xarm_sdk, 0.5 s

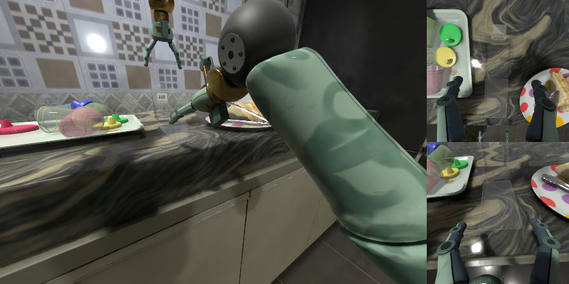R 390 130 53, 62 60 -50, 69 -72 0, 80, tips 0 -46 97, 0 45 97. L 549 286 179, 19 19 -96, 70 -72 0, 83, tips 0 49 97, 0 -49 96. Camera 127 25 103, 91 24 -33, 25 -97 0
right.set_servo_cartesian([390.3, 129.7, 53.4, 180.0, -59.9, 44.0])
right.set_gripper_position(817)
right.move_thumb(0.0, -45.6, 96.8)
right.move_index(0.0, 45.2, 96.7)
left.set_servo_cartesian([549.1, 286.3, 179.1, 179.9, -15.6, 44.1])
left.set_gripper_position(850)
left.move_thumb(0.0, 48.5, 96.7)
left.move_index(0.0, -48.7, 96.5)

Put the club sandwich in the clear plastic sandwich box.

right.set_servo_cartesian([402.2, 121.1, 59.4, 180.0, -59.9, 44.0])
right.set_gripper_position(579)
right.move_thumb(0.0, -33.6, 96.8)
right.move_index(0.0, 33.3, 96.7)
left.set_servo_cartesian([540.4, 292.9, 179.5, 178.5, -15.9, 48.6])
left.set_gripper_position(647)
left.move_thumb(0.0, 37.5, 95.7)
left.move_index(0.0, -35.7, 96.5)
